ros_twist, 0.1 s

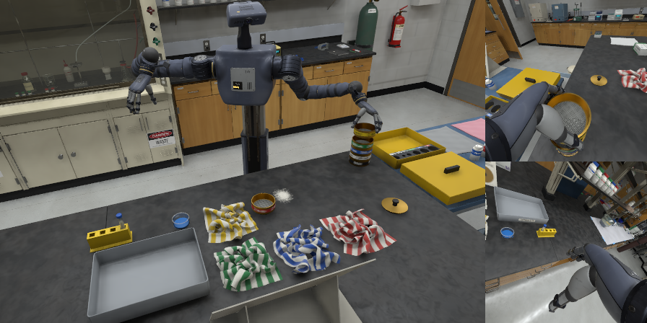R 438 -370 402, 0 0 -100, 96 -27 0, 96, tips 15 -12 123, 21 106 124, 4 106 125, -13 107 122, -28 104 102. L 117 606 198, 52 -18 -84, -37 -93 -3, 96, tips 15 13 123, 21 -104 125, 4 -102 125, -12 -99 122, -28 -98 106. Base. Camera 1608 365 899, -82 -22 -52, -22 97 -5

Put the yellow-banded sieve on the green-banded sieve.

right_twist: {linear: {x: 0.000, y: 0.000, z: 0.000}, angular: {x: 0.00, y: 0.00, z: 0.00}}
right_gripper: {position: 0.096}
right_thumb: {thumb_x: 0.000, thumb_y: 0.000, thumb_z: 0.000}
right_index: {index_x: 0.000, index_y: 0.000, index_z: 0.000}
right_middle: {middle_x: 0.000, middle_y: 0.000, middle_z: 0.000}
right_ring: {ring_x: 0.000, ring_y: 0.000, ring_z: 0.000}
right_little: {little_x: 0.000, little_y: 0.000, little_z: 0.000}
left_twist: {linear: {x: -0.004, y: -0.008, z: -0.056}, angular: {x: 0.00, y: 0.00, z: 0.00}}
left_gripper: {position: 0.086}
left_thumb: {thumb_x: 0.000, thumb_y: 0.000, thumb_z: 0.000}
left_index: {index_x: 0.000, index_y: 0.000, index_z: 0.000}
left_middle: {middle_x: 0.000, middle_y: 0.000, middle_z: 0.000}
left_ring: {ring_x: 0.000, ring_y: 0.000, ring_z: 0.000}
left_little: {little_x: 0.000, little_y: 0.000, little_z: 0.000}
cmd_vel: {linear: {x: 0.000, y: 0.000}, angular: {z: 0.00}}
